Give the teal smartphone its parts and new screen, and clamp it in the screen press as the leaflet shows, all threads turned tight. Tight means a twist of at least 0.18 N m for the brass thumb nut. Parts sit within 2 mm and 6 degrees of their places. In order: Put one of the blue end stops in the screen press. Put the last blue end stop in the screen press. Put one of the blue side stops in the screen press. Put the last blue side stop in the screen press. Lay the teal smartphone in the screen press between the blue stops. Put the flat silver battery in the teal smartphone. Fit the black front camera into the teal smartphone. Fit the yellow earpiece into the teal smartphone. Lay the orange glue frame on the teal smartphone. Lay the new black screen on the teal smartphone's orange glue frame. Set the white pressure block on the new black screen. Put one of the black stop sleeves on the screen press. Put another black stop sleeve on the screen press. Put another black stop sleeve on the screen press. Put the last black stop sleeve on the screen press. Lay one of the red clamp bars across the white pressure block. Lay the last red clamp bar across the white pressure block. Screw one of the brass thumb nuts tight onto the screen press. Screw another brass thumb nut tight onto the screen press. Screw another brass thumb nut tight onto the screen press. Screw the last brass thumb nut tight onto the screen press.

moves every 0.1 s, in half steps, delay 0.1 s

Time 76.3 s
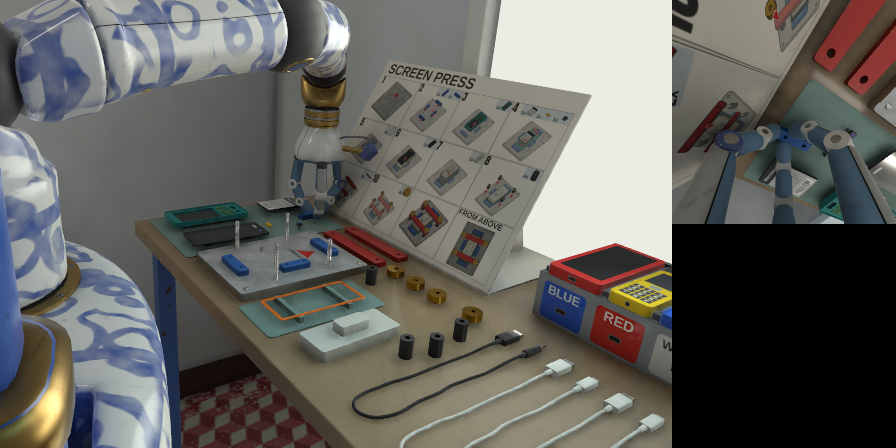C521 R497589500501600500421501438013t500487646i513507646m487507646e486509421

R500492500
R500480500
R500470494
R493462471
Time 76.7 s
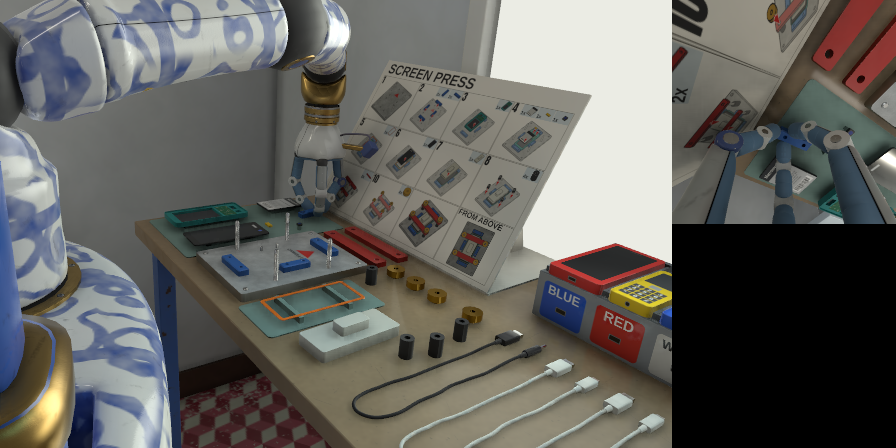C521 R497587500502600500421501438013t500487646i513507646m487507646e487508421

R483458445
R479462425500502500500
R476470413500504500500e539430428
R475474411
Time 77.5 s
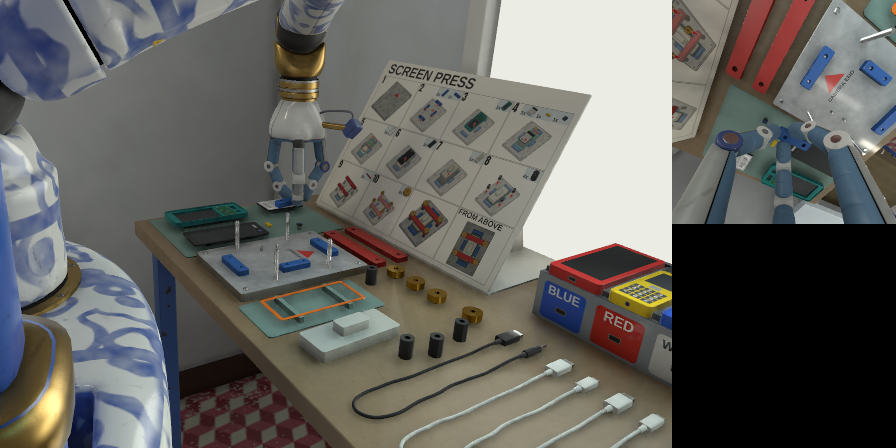C521 R488574471502600501419502441013t500487646i513507646m487507646e499483394

R480514433497502503500
R487536456
R492548475
R497542490
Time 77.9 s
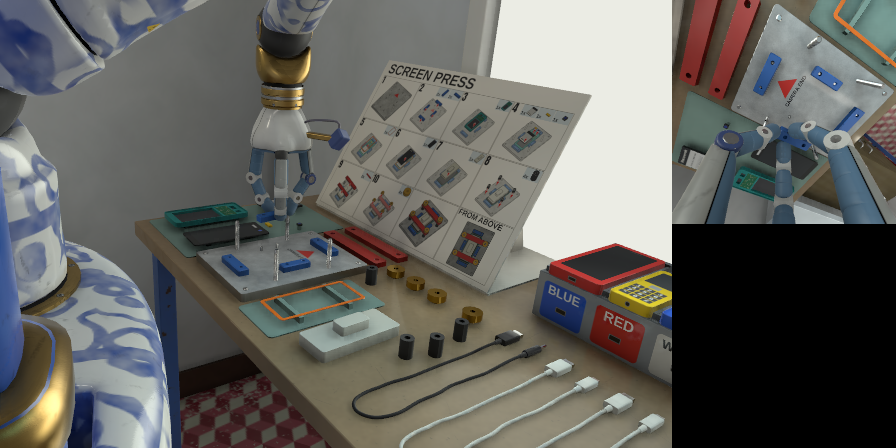C521 R484576457501600501419501442013t500487646i513507646m487507646e501478385

R499526498
R499514498
hold
hold
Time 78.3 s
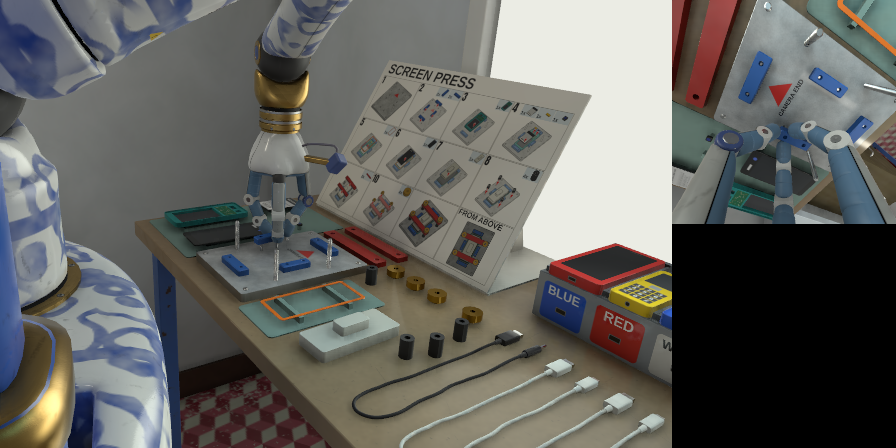C521 R483583455500600500419500442013t500487646i513507646m487507646e502481386

hold
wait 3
R501500502501502498500
R501504502i493498497m507498497
R501508502
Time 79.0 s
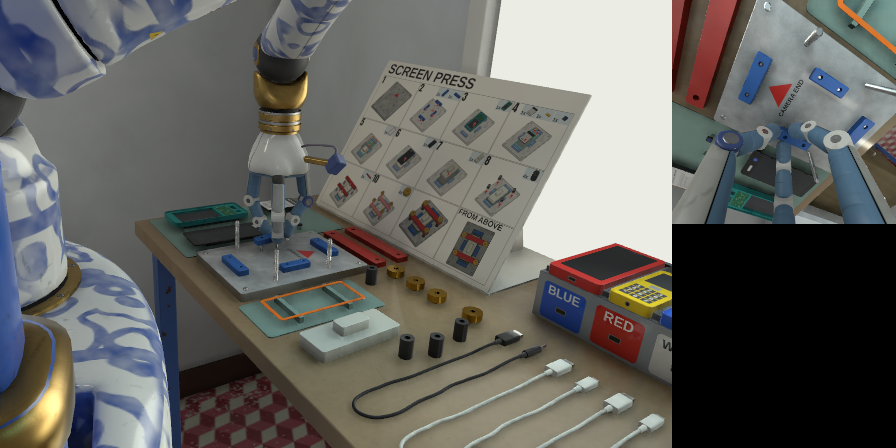C521 R483583456501600500418501442013t500487646i513507646m487507646e502481386

R502512499
R502512499497502505500
R500512500495500510500
R501508502494500508500
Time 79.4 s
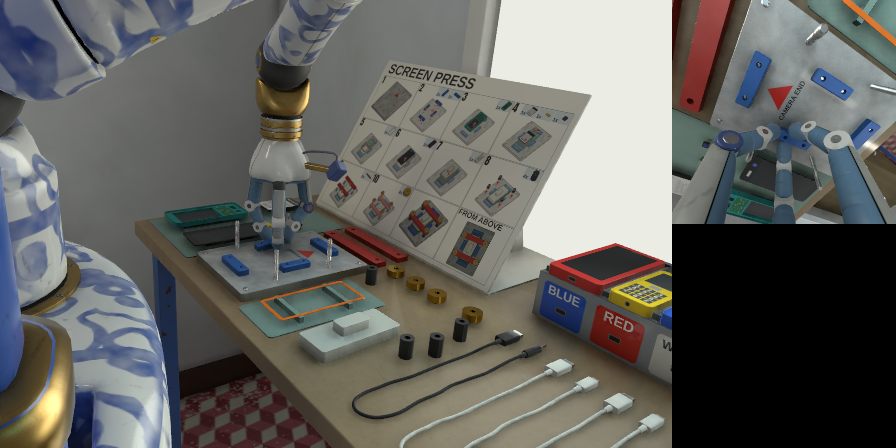C521 R483586456499600499418499443013t500487646i513507646m487507646e503483387

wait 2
Rt500502499i494498497m505498497
Rt500501500i498499499m502499499
Rt500499500i501500500m499500500
Rt500498500i501501500m499501500
Rt500498500i501501500m499501500
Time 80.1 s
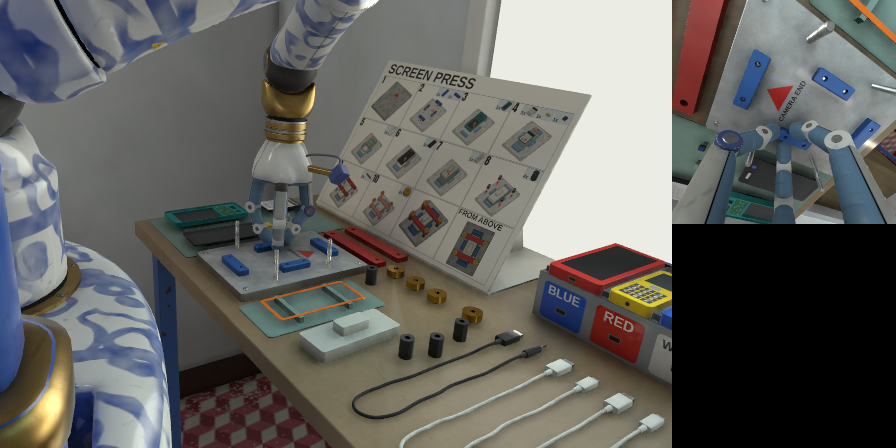C521 R484586456497600497418496443015t500486646i514508647m486508646e504485388

Rt500497500i502501500m498501500
Rt500493500i505503500m495503500
Rt500486500i509506500m491506500
Rt500485500i508505500m492505500
Rt500487501
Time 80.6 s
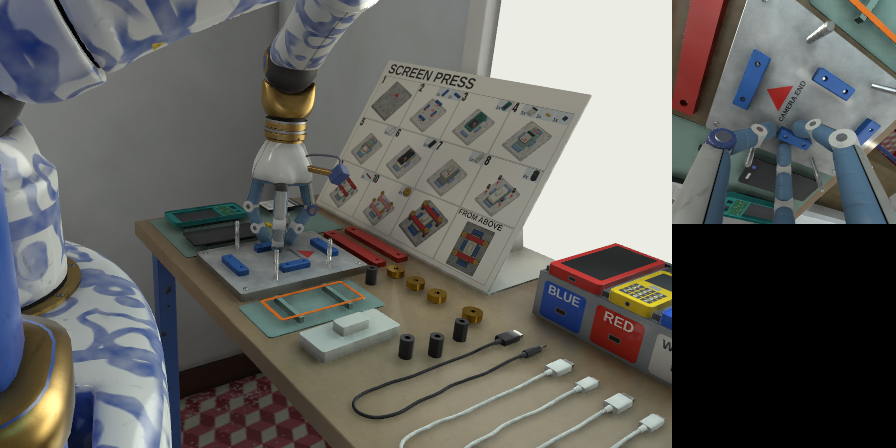C521 R483586456497600497418496443027t500479646i519511646m481511646e504485388

Rt500491501
Rt500495501
Rt500497501
Rt500499501
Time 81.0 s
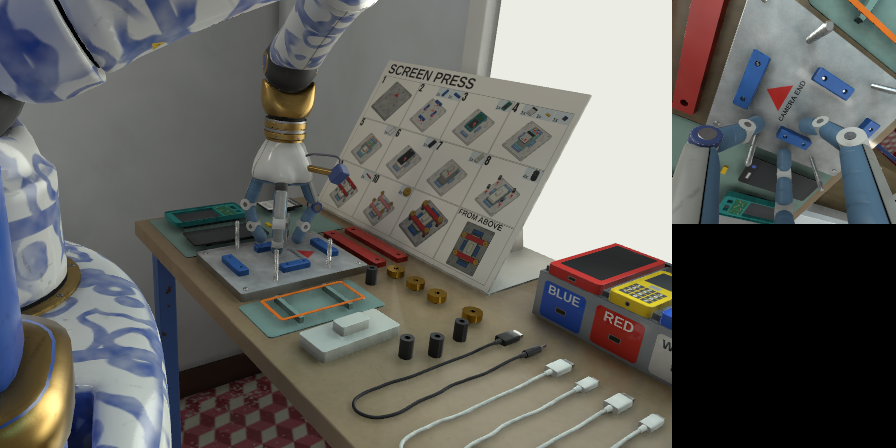C521 R484586456497600497418496443043t500468646i524514647m476514646e504485388

Rt500500501
Rt500501501
Rt500501501
Rt500502501
R499500498t500502501
R499484498t500503500
R500462500
R497442505
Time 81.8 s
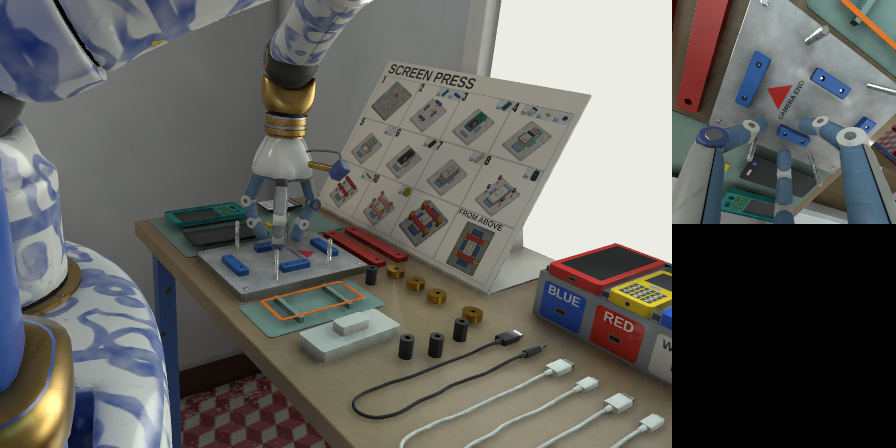C521 R484584456497600497418496443041t500471647i524514647m476514646e503484387

R491434513502500499500
R478446538504500493500
R462466562509500487500
R448490583514498479500
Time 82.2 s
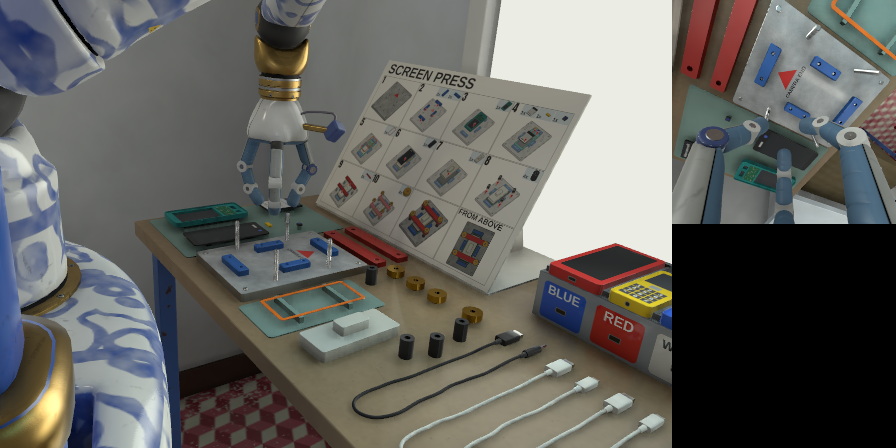C521 R481572461500600500418500443040t500472647i524514647m476514646e500478387

R442510591519498473500
R439518596520500471500
R439522596521500473500
R446528583518500478500
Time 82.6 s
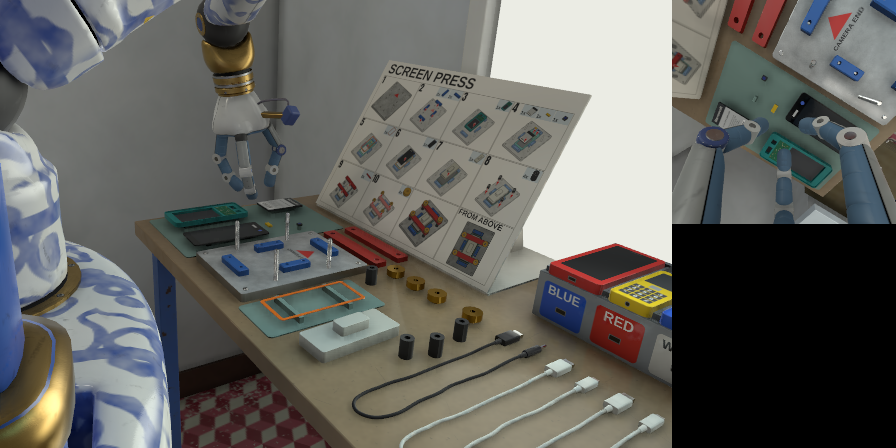C521 R469573482519597512420523444040t500472647i524514647m476514646e489477404

R457532565512500486500
R476534539508500491500
R492532515
R499520502
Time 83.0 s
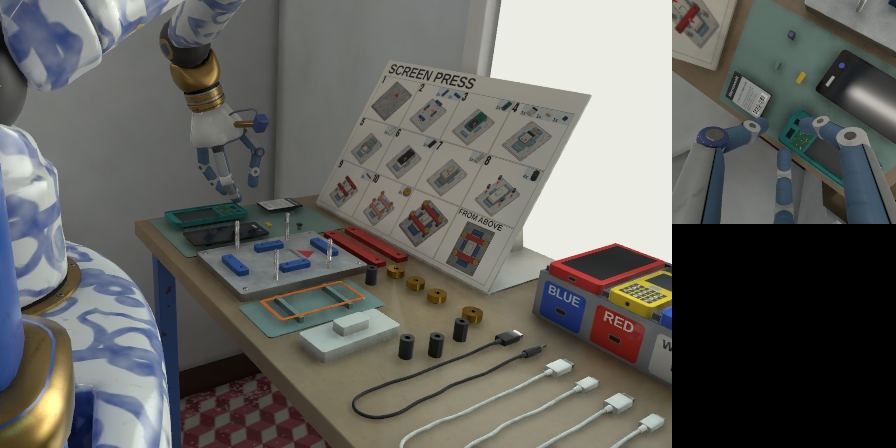C521 R462580493528594519423534446040t500472647i524514647m476514646e479482417

hold
hold
hold
Rt500502501i502501500m497501500
Ri503501500
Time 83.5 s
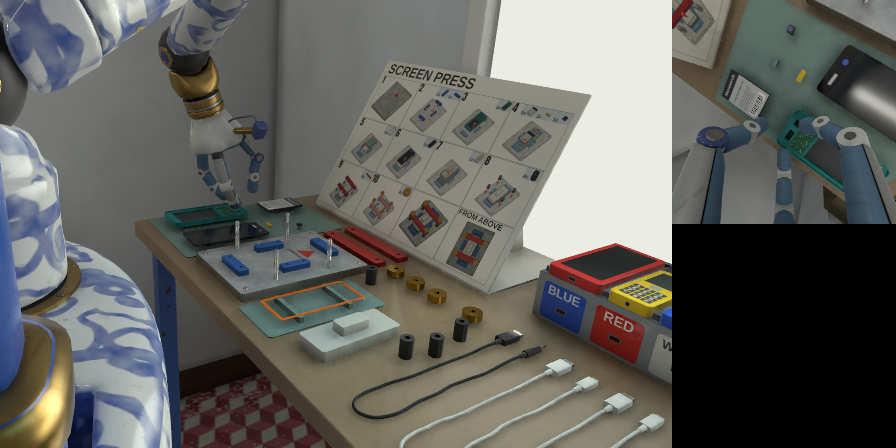C521 R462582494528594520423534446040t500472647i524514647m476514646e479483418

Rt500503500i503501500m497502500
Rt500503500i503502500m497502500
Ri503502500m497502500
Rt500503500i503502500m496502500
Rt500503500i503502500
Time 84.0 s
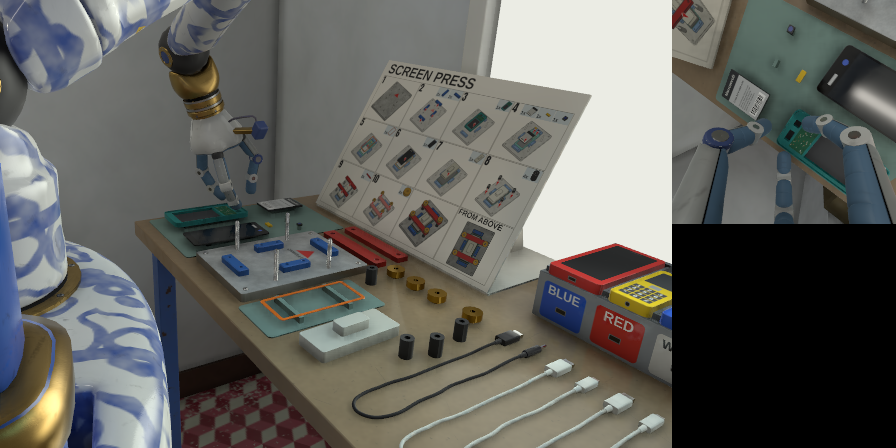C521 R462582493528594520423534446044t500476648i528516647m472516646e479483418

Rt500503500i503502500m496502500
Rt500503500i503502500m496502500
Rt500503500i504502500m496502500
Rt500503500m496502500
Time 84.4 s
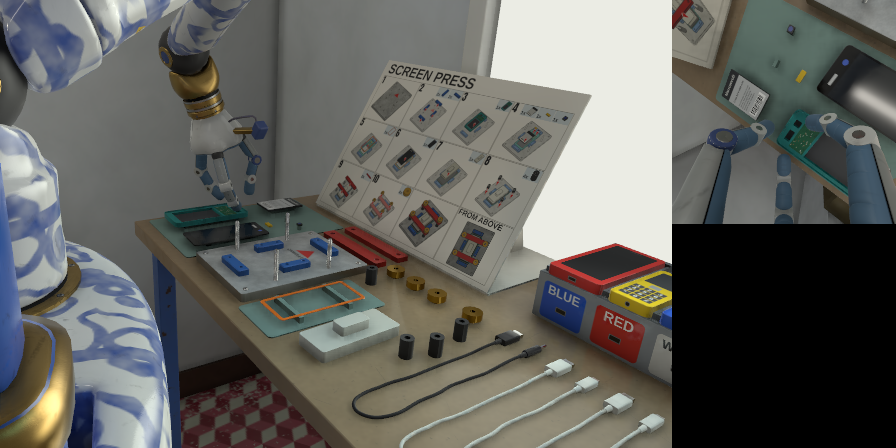C521 R462582493528594520423534446048t500479648i532518647m467519647e479483418

Rt500503500i504502500m496502500
R500502500t500507500i507504500m494504500
R498510499t500508499
R498518499498500499500t500509498m497502500
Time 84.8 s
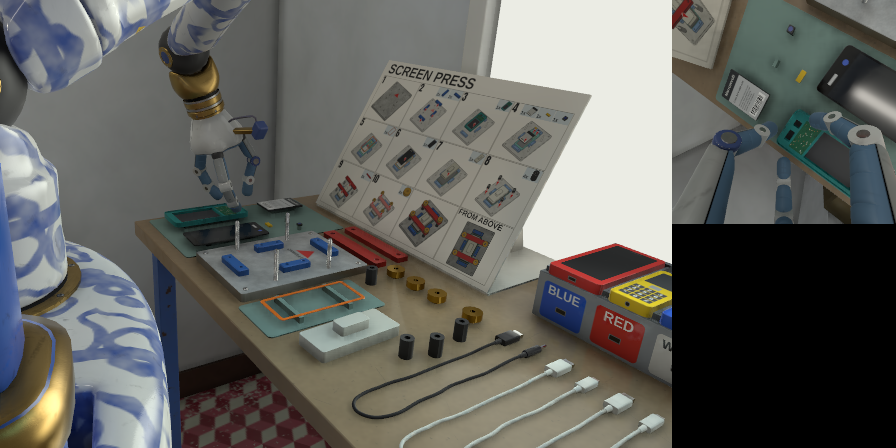C521 R462582493528594520423534446052t500484648i536521647m463521647e479483418

R498520499t500507498
R498516501t500504499
R500508500
hold
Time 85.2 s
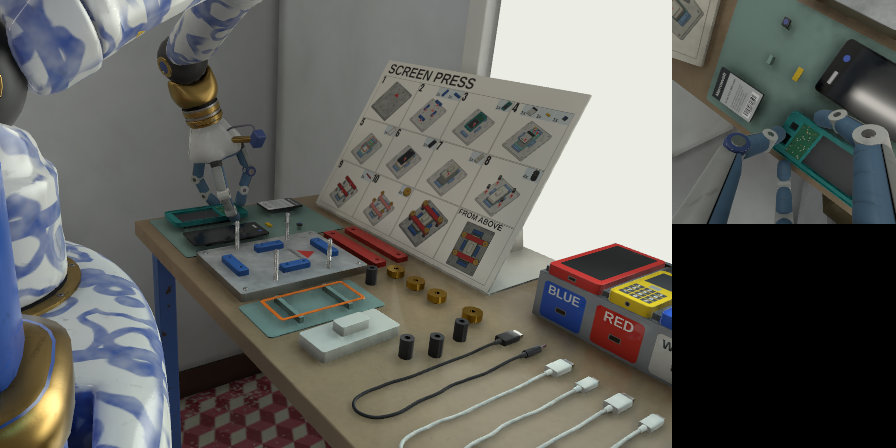C521 R461586493529594519424534445050t500493646i540523647m460523647e478486420

hold
Ri494496501m506497501
hold
Ri493496501m506496501
Ri492496500m507496500
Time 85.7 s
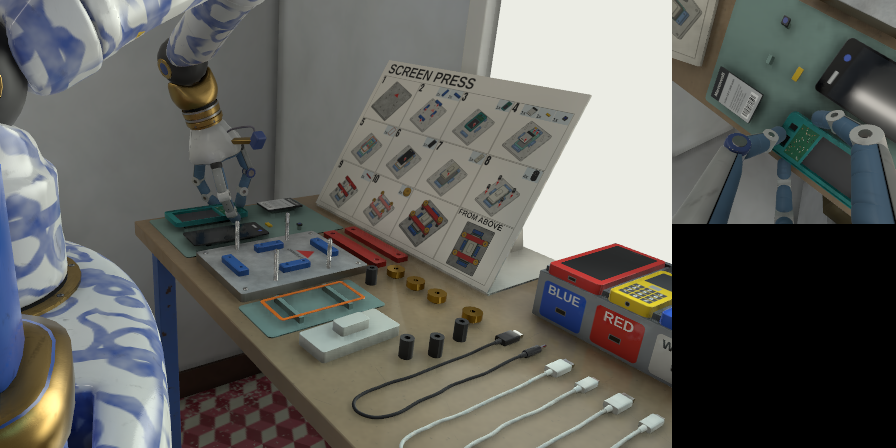C521 R461586493529594519424534445045t500494646i538521648m463521647e478486420

Rt500499500i491496499m507496499
Rm507497499
hold
Rt500502500i493498499m507499500
R500500500t500503499m507499499
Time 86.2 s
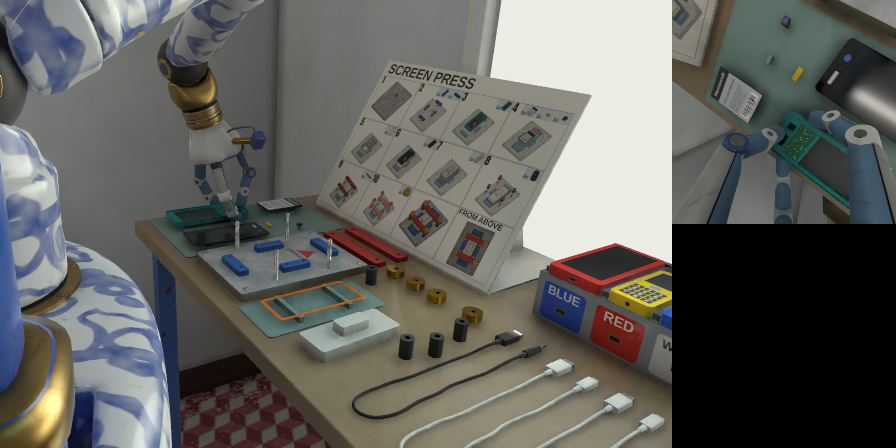C521 R461586493529594519424534445044t500492647i536519648m464519648e478486420

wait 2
Rt500502499
R500498500t500503498
R500496500t500504497
R500490500
R502476499t500504498
R505462494t500504499m507497499
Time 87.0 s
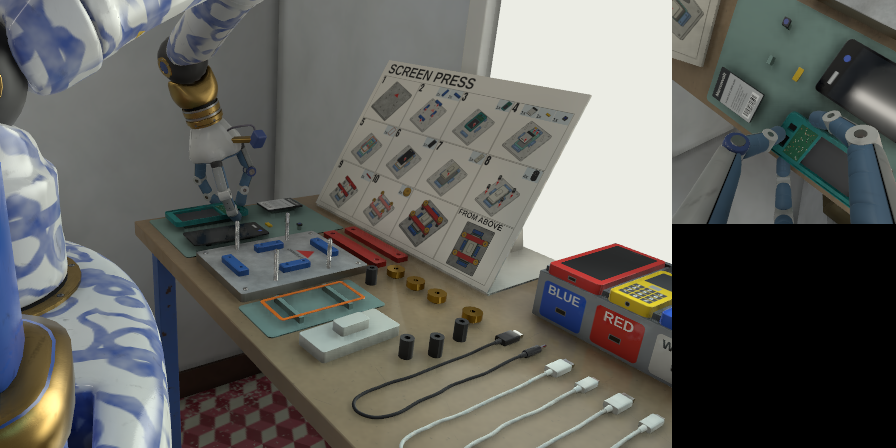C521 R461585493529594519424534445044t500493645i536520648m464520648e478485420

R519452480e508458470
R538450459
R555460439
R568474427499500502500
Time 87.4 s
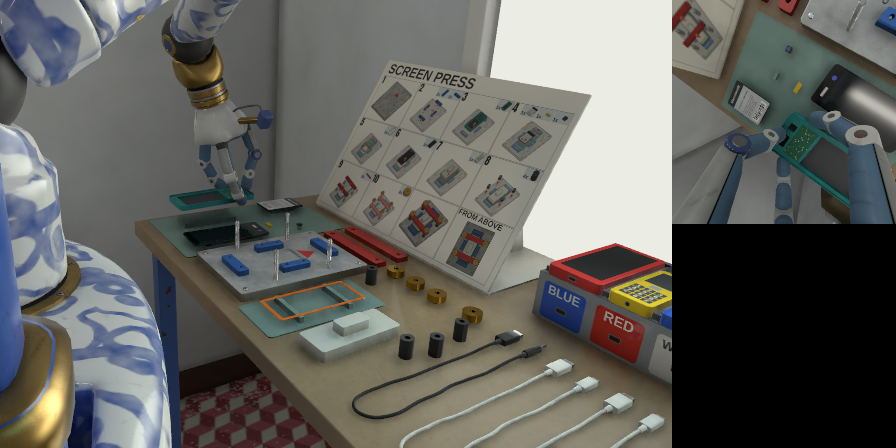C521 R465576489529594519424535446043t500494646i536520648m464520648e480477413

R573484423
R572486421497500503500
R572486420497500503500
R570488422
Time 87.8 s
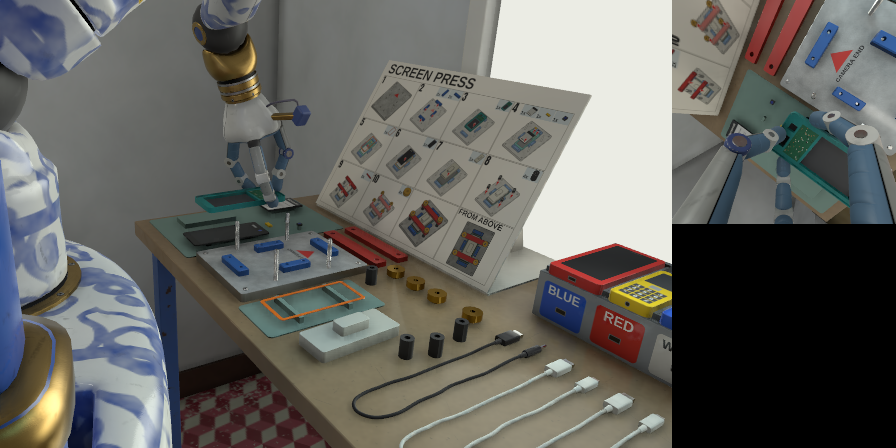C521 R480571473527594519423533445043t500494646i536520648m464520648e489469396

R566498428499500502500
R556514437
R539536457
R522552477498500501500
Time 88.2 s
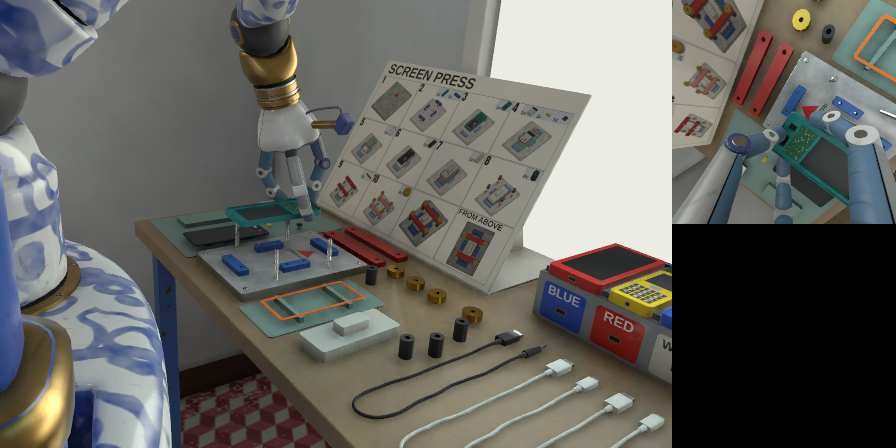C521 R494571457525595518423531445043t500494646i536520648m464520648e494465380

R508548491e510522514
R501534496e504514513
R499516498
R500504500
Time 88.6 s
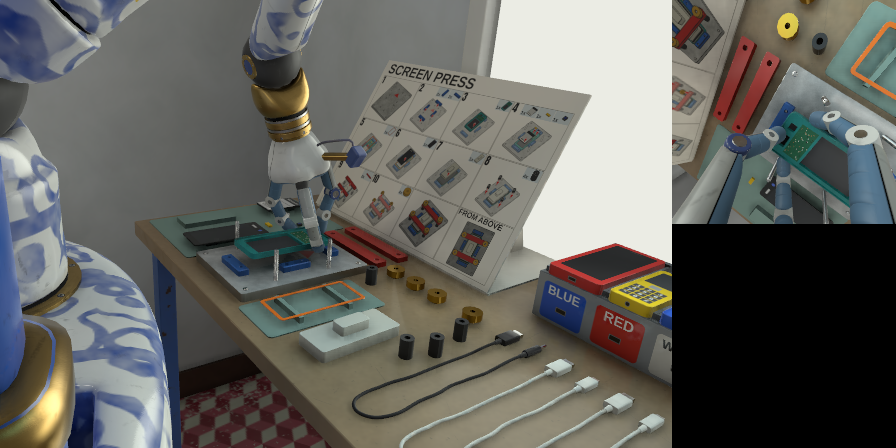C521 R497581454525595518423531444043t500494646i536520648m464520648e497469381

hold
hold
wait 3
R498500501t500500499i495498499m506498499
R498504499499500498500t500499500
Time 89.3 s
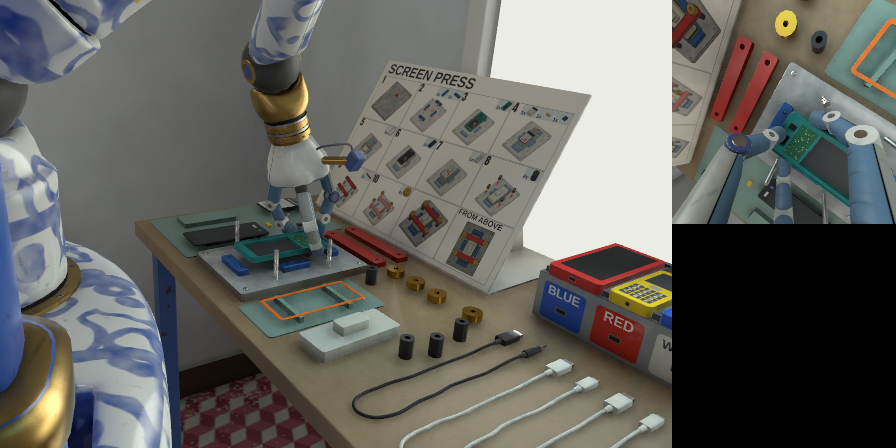C521 R497581454525595518423531445043t500494646i536520648m464520648e497470381

R498508499
R498508501
R500508500t500501500
R500508500
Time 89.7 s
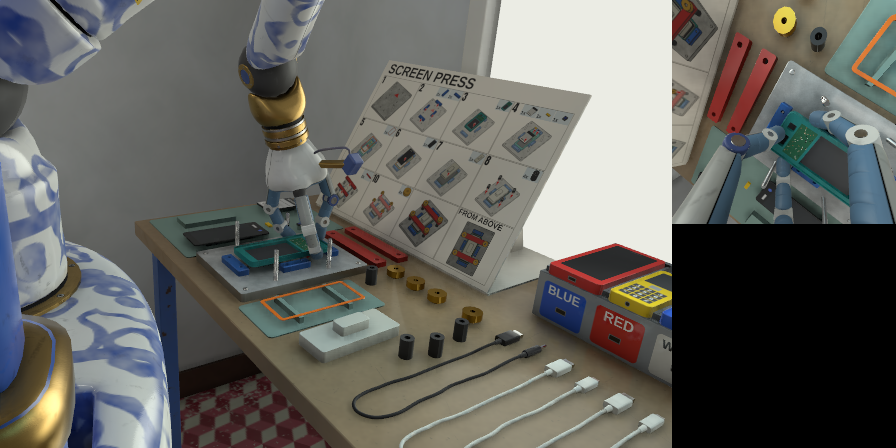C521 R496583454526595517423531444044t500492646i536520648m464520648e497470383

R500506500
hold
Rt500502499
Rm504499500
Ri504502500m496502500
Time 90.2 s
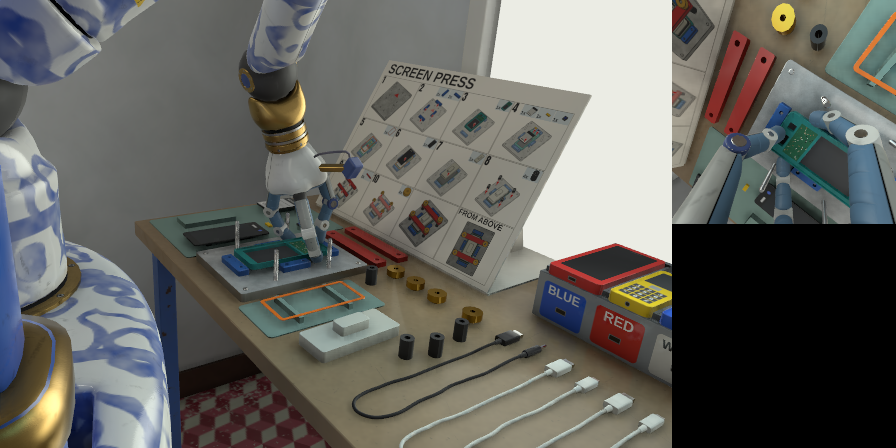C521 R496584454526595517423531444044t500493646i536520648m464520648e497471383

Rt500502499m495503500
Rt500502499i505503500
Ri503502500m495503500
Rt500499500i501500500m495503500
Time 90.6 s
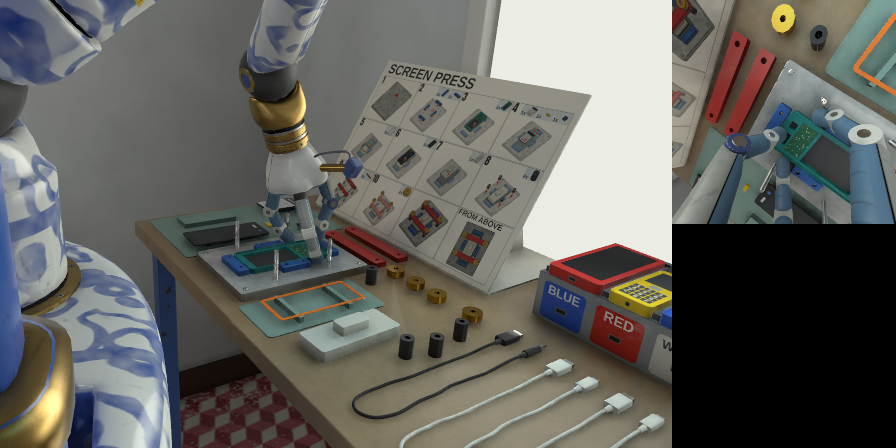C521 R496584453526595517423531444047t500495645i540522648m462521648e497471383

Ri499499500m496504500
Rm496504500
Rm497504500
Rm499503500
Rm500502501
Rm502501501
Rm503501501
hold
R502500499
R502492499
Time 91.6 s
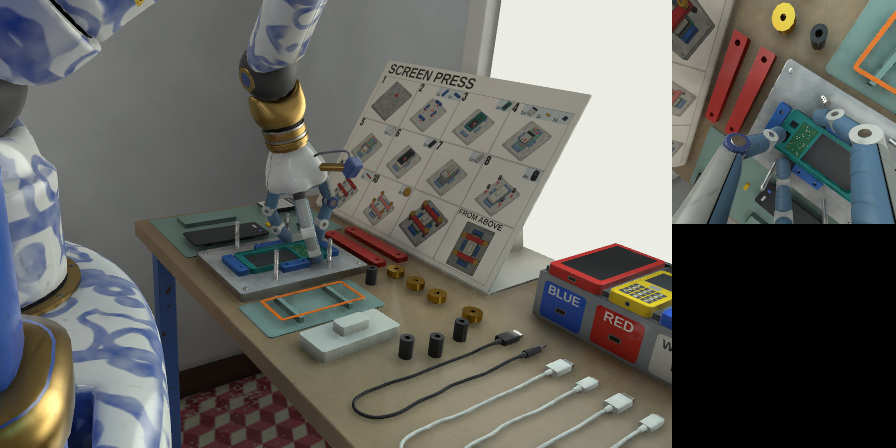C521 R496584454525595518423531444050t500494645i540522648m460522648e497471383

R500482500
R500478500i500501499
R500482500
R500490500
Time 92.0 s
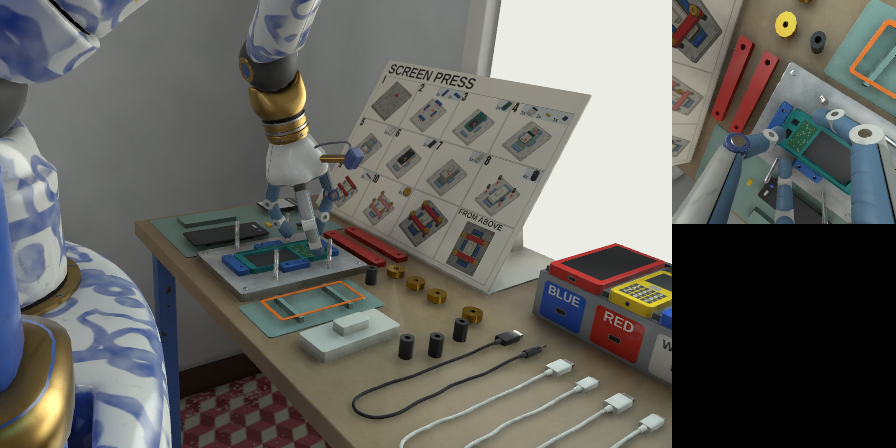C521 R496580453526595517423531445049t500494645i540522648m462524648e496469382

hold
hold
R500478500t500488501i485492499m513491498
R501456502t500477501i490495499m508494498
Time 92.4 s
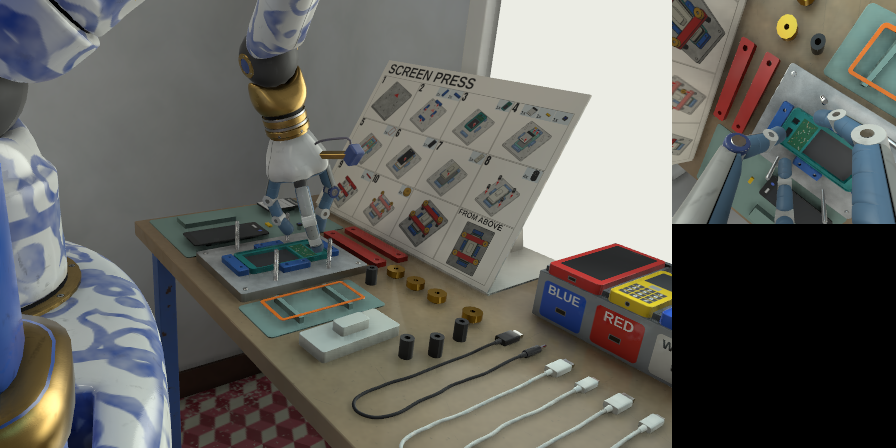C521 R496579453526595517423531444049t500493645i540523647m462523648e496468381

R498440507t500473501i496498499m502498498
R495434516499504498500t500479501
R489452533498530501500t500488500
R483476547497558505500
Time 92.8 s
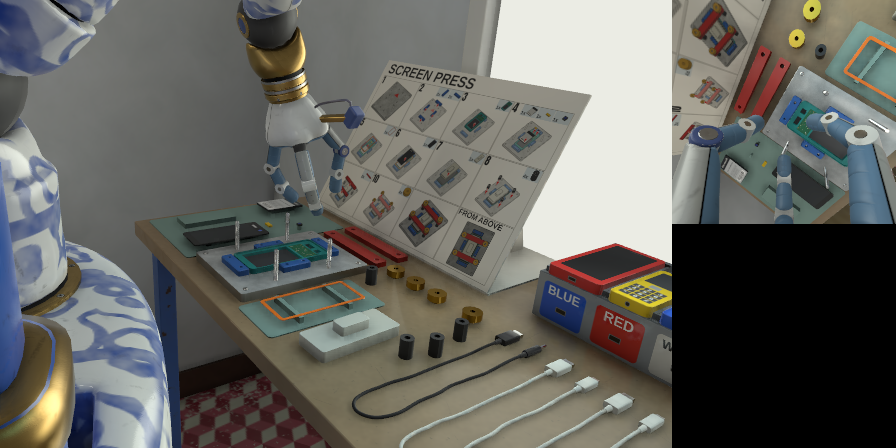C521 R496566456527595516421532448059t500464647i533519646m467519646e492463378

R481498554499576509500
R480510550499582509500
R483516547500584508500
R484516545502584508500e481534568
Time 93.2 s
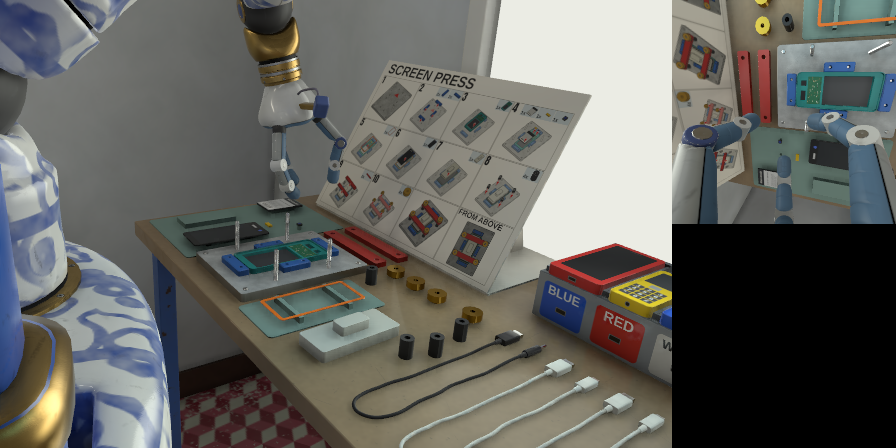C521 R492566466526597499403526499062t500461647i533519646m466520646e489467393

R486516542502584508500
R487514540504584507500
R488514537506582505500e497544539
R488512535507582504500e501542531
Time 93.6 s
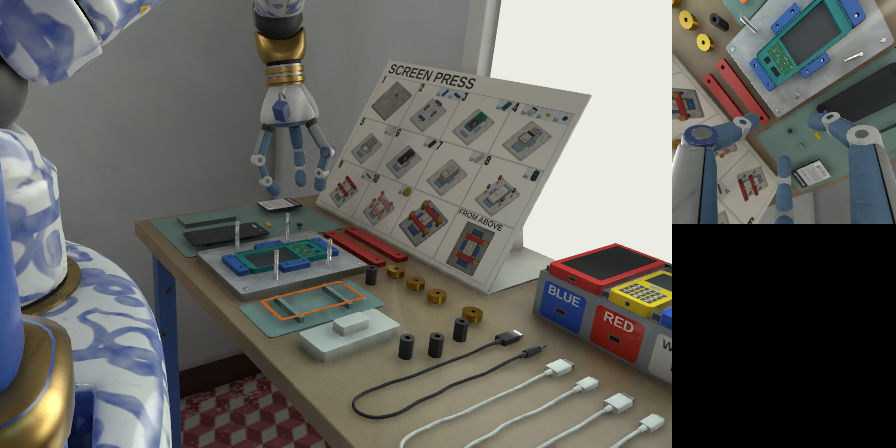C521 R489570475516598488420520557062t500461647i533519646m466520646e486476406

R488514535508584506500
R488514537510584505500
R488514537509584501500
R488512535511584501500e499524517
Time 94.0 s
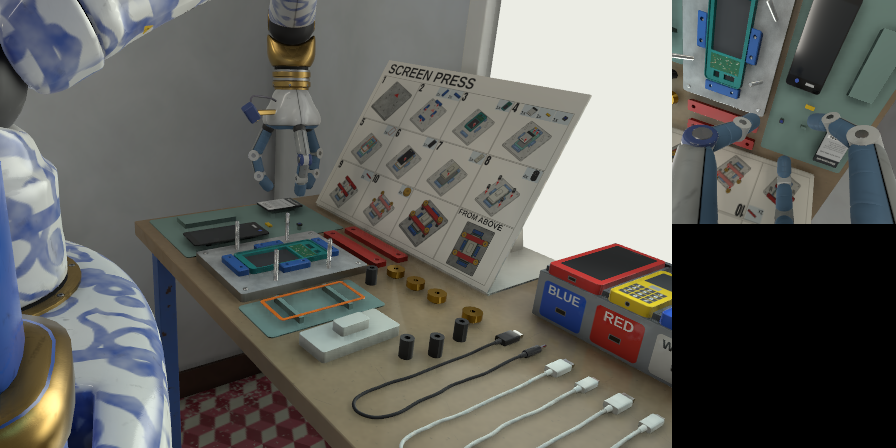C521 R486573483505599488469513594062t500461647i533519646m466520646e485484413

R486514536510584499500e500524513
R486516538510584499500e492516515
R482516543510584497500
R483516547511584495500
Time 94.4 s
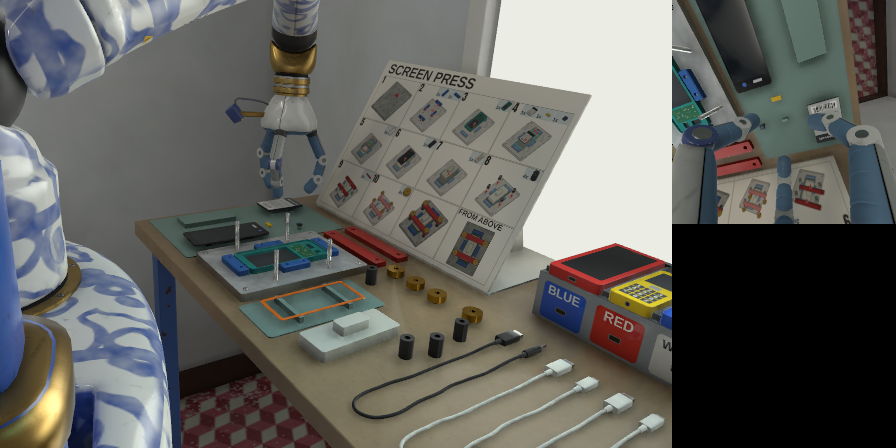C521 R483576491499600494531506595062t500461647i533519646m466520646e484488417

R480520552511584495500e478524530
R477526555509578495500e473536535
R483528541505552496500
R490528522503524497500
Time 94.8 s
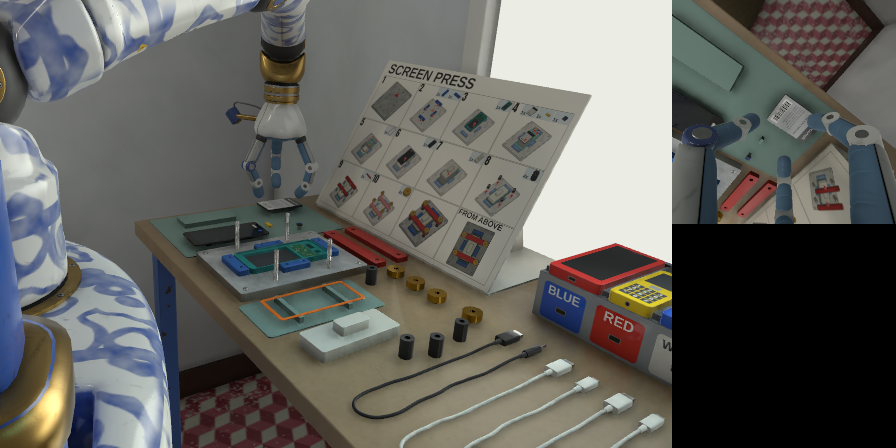C521 R479581503501600500578499563062t500461647i533519646m466520646e478494423

R498518507
R499506502
R500500500500500500500
R500498500
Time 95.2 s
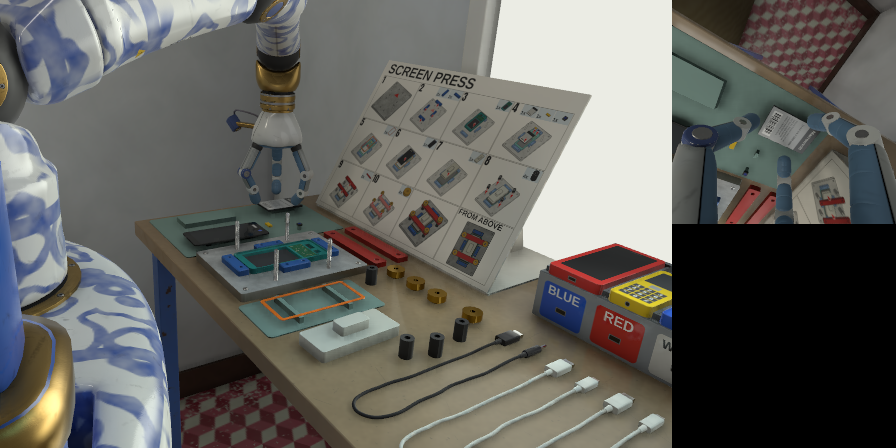C521 R478584504502600501582498558062t500461647i533519646m466520646e476497426

hold
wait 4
R500510500
R500518500501500502500
R500520500
